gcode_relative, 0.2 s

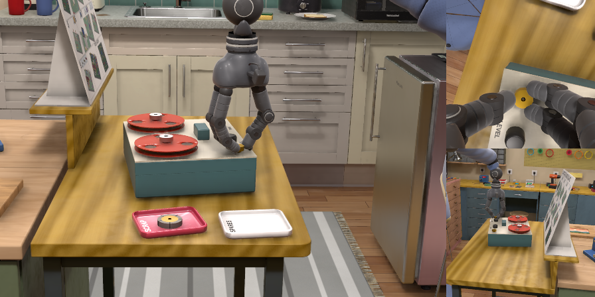R 581 56 104, 0 0 -100, 85 53 0, 11, tips 0 -17 176, 15 16 178, -15 16 178. Base. Camera 355 1443 512, 18 -94 -29, -98 -19 2

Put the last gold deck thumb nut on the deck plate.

G91 G1 X0.4 Y-0.3 Z0.5 A0.0 B0.1 C1.5 S0.0
M100 (thumb) 0.0 -6.0 2.6
M100 (index) 0.0 5.3 1.7
M100 (middle) 0.0 4.9 1.5
